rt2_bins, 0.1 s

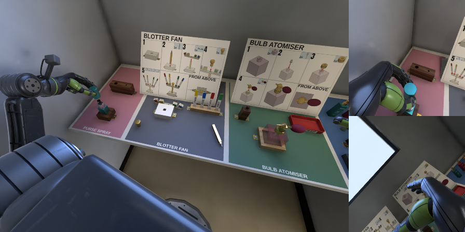R 447 -195 329, 45 89 -4, 89 -45 7, 96, tips 15 -12 123, 21 106 124, 4 106 125, -13 107 122, -28 104 102. L 312 554 154, 50 -34 -80, -55 -83 1, 24, tips 16 -24 124, 25 -62 126, 7 -63 125, -10 -43 56, -22 -42 51. Base. Camera 86 39 557, 54 30 -79, 49 -87 0

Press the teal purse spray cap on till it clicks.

0 128 128 128 128 128 128 0 128 128 128 128 128 128 128 128 128 128 128 128 128 128 128 127 125 123 128 128 128 232 128 128 128 128 128 128 128 128 128 128 128 128 128 128 128 128 128 128
